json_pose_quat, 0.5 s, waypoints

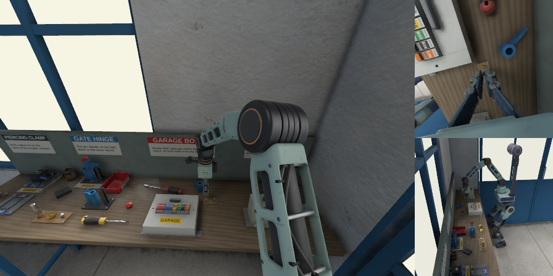R 536 130 938, 1 -1 -100, 100 -5 1, 8. Base. Camera 12 133 1505, 88 -2 -47, -2 -100 0
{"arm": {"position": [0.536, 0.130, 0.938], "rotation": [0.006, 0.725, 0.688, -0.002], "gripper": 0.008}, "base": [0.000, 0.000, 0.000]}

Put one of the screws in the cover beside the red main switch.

{"arm": {"position": [0.509, 0.205, 1.029], "rotation": [0.005, 0.725, 0.688, -0.003], "gripper": 0.000}}
